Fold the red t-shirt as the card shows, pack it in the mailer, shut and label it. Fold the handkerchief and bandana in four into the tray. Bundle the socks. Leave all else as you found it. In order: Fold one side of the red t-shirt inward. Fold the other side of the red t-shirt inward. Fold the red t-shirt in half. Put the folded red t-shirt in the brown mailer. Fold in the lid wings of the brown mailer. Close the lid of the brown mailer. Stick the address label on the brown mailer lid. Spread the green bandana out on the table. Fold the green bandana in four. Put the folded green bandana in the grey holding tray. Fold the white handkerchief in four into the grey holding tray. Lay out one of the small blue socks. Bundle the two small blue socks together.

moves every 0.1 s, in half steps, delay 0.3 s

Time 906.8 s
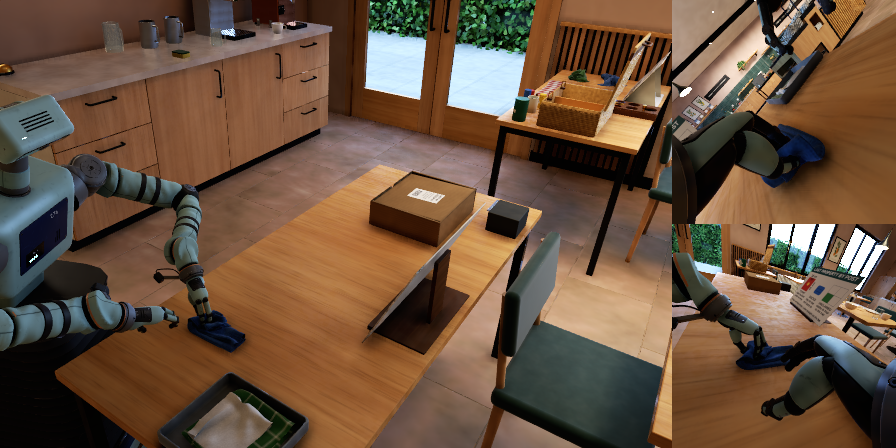C530 R398714499495586550597492524054t508506604i517576605m504570605e342646415 L418736528517595474445531577004t514471604i518454606m504453605e384698631

L500498500t504466481i497525486m502514493
Lt504465481i497526486
hold
L500500500
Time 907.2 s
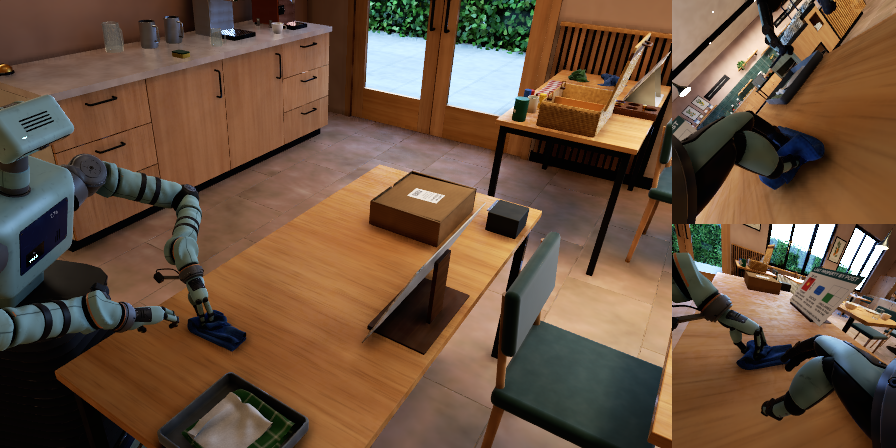C530 R398714499495586550597492524054t508506604i517576605m504570605e342646415 L418736528517595474445531577004t514470604i518453606m500455605e385698631

hold
hold
L500500500
hold
L500500500
hold
L500500500
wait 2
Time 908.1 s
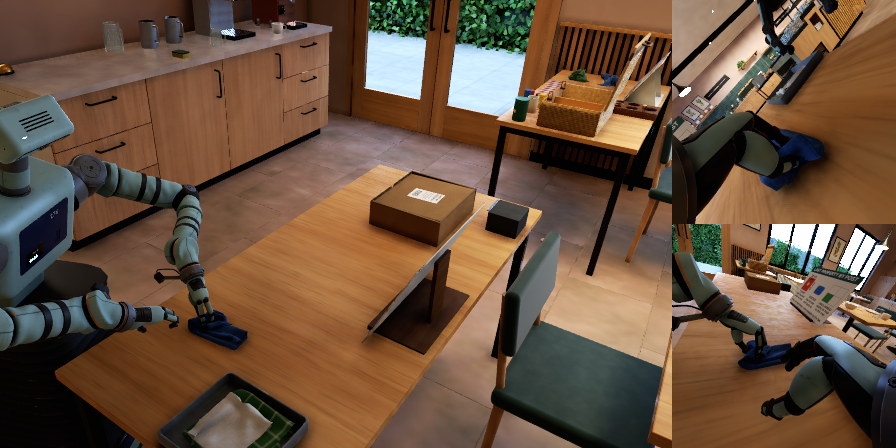C530 R398714499495586550597492524054t508506604i517576605m504570605e342646415 L418736528517595475445531577003t514470604i518454606m501455605e385698630

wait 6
L498496501
L498492501502500501500
L498488501505500503500
L499484502507500502500
L498478501509500504500
L500478500510498507500
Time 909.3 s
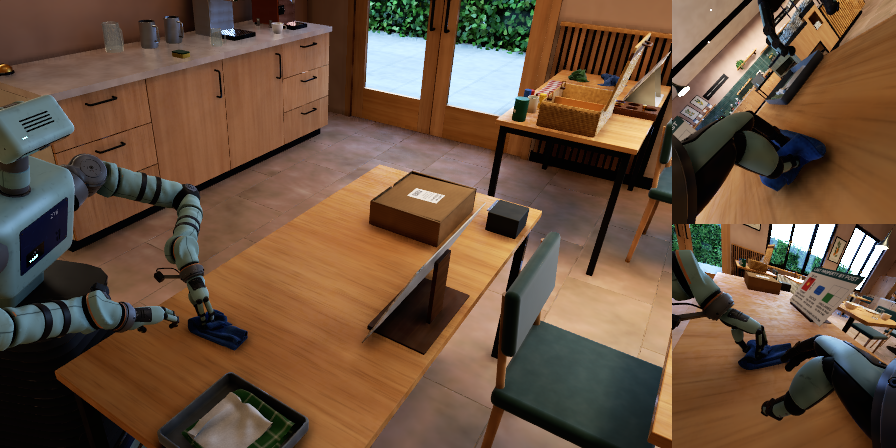C530 R399714499495586550597492524054t508506604i517576605m504570605e342646415 L418734528516596476444529578003t513470604i518454606m501455605e386696630

L502476499514496511500
L502476499516494512500
L503476497519492513500
L505478496519492513500
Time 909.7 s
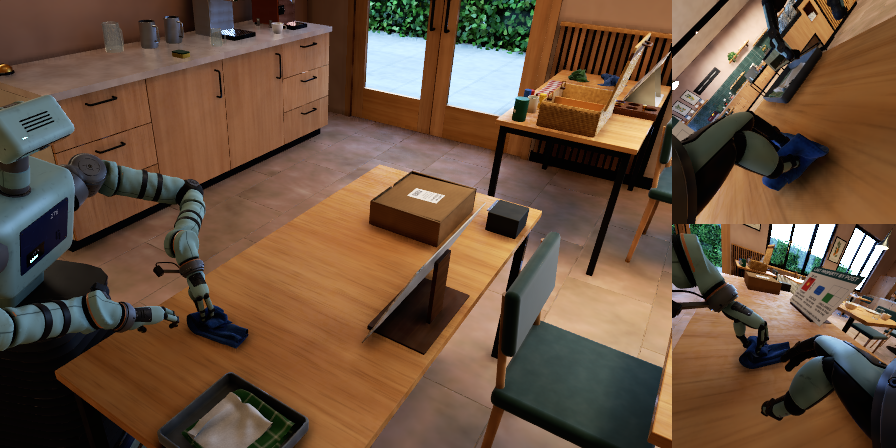C530 R399714499495586550597492524054t508506604i517576605m504570605e342646415 L418730528511598485442519579003t513471604i518454606m501456605e390690627

L505480496517492514500
L507482496517490514500i497526486
L509484495516490512500
L508486493514490513500
